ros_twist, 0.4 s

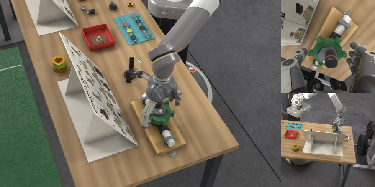R 691 4 90, 0 1 -100, -86 51 1, 137, tips 0 -80 176, 30 77 178, 0 80 178, -30 78 178. Camera 1629 29 1272, -65 -7 -76, -14 99 3

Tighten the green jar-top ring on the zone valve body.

twist: {linear: {x: 0.001, y: 0.001, z: 0.110}, angular: {x: 0.00, y: 0.00, z: 0.00}}
gripper: {position: 0.134}
thumb: {thumb_x: 0.000, thumb_y: 0.003, thumb_z: 0.000}
index: {index_x: 0.000, index_y: 0.000, index_z: 0.000}
middle: {middle_x: 0.000, middle_y: 0.000, middle_z: 0.000}
ring: {ring_x: 0.000, ring_y: 0.000, ring_z: 0.000}
